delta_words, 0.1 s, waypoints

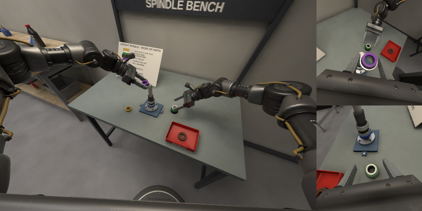R 117 550 514, -76 64 10, 13 0 99, 76. L -74 380 509, 76 65 3, 4 -1 -100, 51. Camera 625, 0 74 67, 100 0 0

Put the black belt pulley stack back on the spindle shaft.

R right 0 tipaway 0 L right 23 down 1 away 25 tipaway 0 close 11
